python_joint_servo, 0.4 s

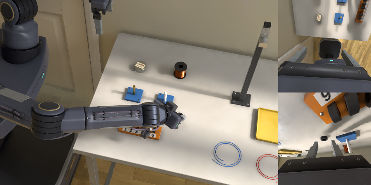R joints 11 76 41 50 -28 40 -52, 727 -7 34, 35 61 -71, -87 50 0, 42. L joints -19 14 4 89 -19 85 26, 420 150 282, 0 0 -100, 0 -100 0, 110. Torso joints 464. Camera 781 -871 1268, -14 59 -79, 97 24 1
right.servo_j([0.187, 1.318, 0.711, 0.868, -0.480, 0.702, -0.900])
right.gripper.move(0.042)
left.servo_j([-0.337, 0.249, 0.071, 1.556, -0.339, 1.486, 0.460])
left.gripper.move(0.110)
torso.move(0.464)

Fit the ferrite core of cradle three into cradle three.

right.servo_j([0.185, 1.323, 0.709, 0.864, -0.480, 0.701, -0.901])
